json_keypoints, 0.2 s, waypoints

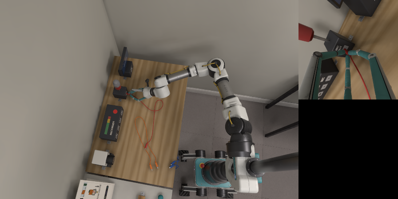R 668 -513 49, 79 -14 -60, -59 10 -80, 9, tips 0 -17 199, 7 2 200, -7 2 200. Camera 454 58 1619, 5 -32 -95, -100 -4 -4
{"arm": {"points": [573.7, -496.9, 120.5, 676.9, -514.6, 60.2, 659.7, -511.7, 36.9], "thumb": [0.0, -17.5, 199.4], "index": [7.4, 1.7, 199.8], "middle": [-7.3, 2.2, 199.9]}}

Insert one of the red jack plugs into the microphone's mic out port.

{"arm": {"points": [571.8, -495.7, 119.8, 672.3, -513.0, 55.9, 660.5, -511.0, 39.9], "index": [2.4, 3.7, 198.8], "middle": [-1.3, 3.2, 198.9]}}
